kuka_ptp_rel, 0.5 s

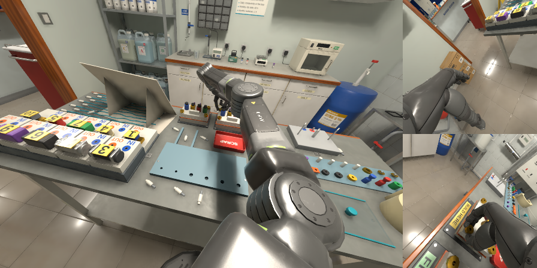R joints 103 53 -105 34 68 -106 116, 458 -675 74, 0 0 -100, -77 -64 0, 14, tips 8 33 123, 25 57 124, 7 67 126, -10 41 58, -22 40 53. L joints 74 112 -23 101 110 -96 2, 263 520 330, -1 0 -100, -100 0 1, 96, tips 15 12 123, 21 -106 124, 4 -106 125, -13 -107 122, -28 -104 102. Torso joints 230. Base. Head -48 38. Camera 101 -66 474, 46 -59 -66, -74 -67 8

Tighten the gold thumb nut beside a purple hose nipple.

R: PTP_REL {A1 -0.16, A2 0.07, A3 0.02, A4 0.15, A5 -0.04, A6 0.20, A7 0.11}
R: GRIP(30.4)
R: SET_thumb({thumb_x 7.8, thumb_y -6.9, thumb_z 2.2})
R: SET_index({index_x 0.1, index_y 14.2, index_z 2.0})
R: SET_middle({middle_x -0.2, middle_y 5.9, middle_z -0.2})
R: SET_ring({ring_x 0.2, ring_y -1.7, ring_z 3.9})
R: SET_little({little_x 0.2, little_y -1.0, little_z 2.7})
L: PTP_REL {A1 -0.19, A2 -0.10, A3 0.22, A4 0.04, A5 -0.06, A6 -0.03, A7 0.14}
